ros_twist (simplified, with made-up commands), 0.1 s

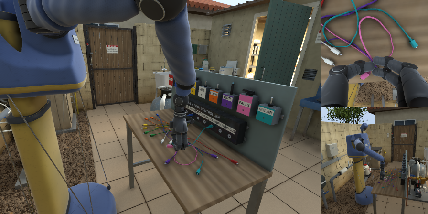R 612 -413 68, 0 0 -100, -5 -100 0, 0, tips 0 -10 159, 15 5 160, -15 5 160. Base. Camera 278 -1074 550, 31 89 -33, 94 -33 2

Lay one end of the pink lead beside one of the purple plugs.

twist: {linear: {x: -0.072, y: -0.186, z: -0.103}, angular: {x: -0.01, y: 0.00, z: 0.71}}
gripper: {position: 0.000}
thumb: {thumb_x: 0.000, thumb_y: 0.000, thumb_z: 0.000}
index: {index_x: 0.000, index_y: 0.000, index_z: 0.000}
middle: {middle_x: 0.000, middle_y: 0.000, middle_z: 0.000}
cmd_vel: {linear: {x: 0.000, y: 0.000}, angular: {z: 0.00}}
